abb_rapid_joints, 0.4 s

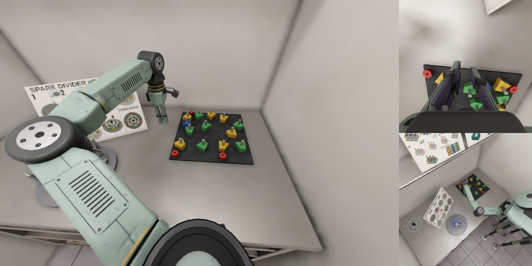R joints -61 108 83 84 73 99 64, 757 157 123, 0 0 -100, 100 1 0, 21. Torso joints 593. Base. Camera 239 -2 507, 73 -2 -68, -2 -100 0
MoveAbsJ [-60.7,107.8,83.0,84.1,72.8,98.6,63.8], vmax, fine, tool0;
g_MoveTo 20.6;
Set_torso [592.6];
Set_base [0.0,0.0,0.0];

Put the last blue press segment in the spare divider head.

MoveAbsJ [-45.6,107.2,86.6,73.4,74.4,98.1,61.6], vmax, fine, tool0;
Set_base [0.0,0.1,0.0];
